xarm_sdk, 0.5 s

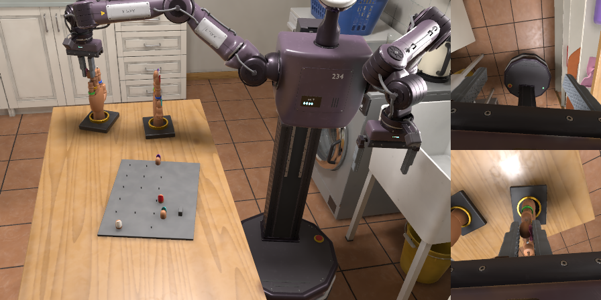R -17 -789 1110, 0 3 -100, -16 -99 -3, 18. L 538 61 1184, 0 0 -100, 0 -100 0, 110. Base. Camera 1379 -353 1829, -81 3 -59, 0 100 6
right.set_servo_cartesian([-17.1, -789.0, 1110.4, -178.1, 0.1, -9.0])
right.set_gripper_position(136)
left.set_servo_cartesian([537.8, 60.6, 1183.9, -179.9, 0.1, 0.0])
left.set_gripper_position(850)
base.move(0.0, 0.0, 0.0)

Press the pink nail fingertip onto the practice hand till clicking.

right.set_servo_cartesian([-17.1, -788.8, 1097.3, -178.1, 0.1, -9.1])
right.set_gripper_position(0)
left.set_servo_cartesian([538.2, 60.7, 1183.8, -179.9, 0.1, 0.0])
base.move(-0.1, 0.0, 0.0)
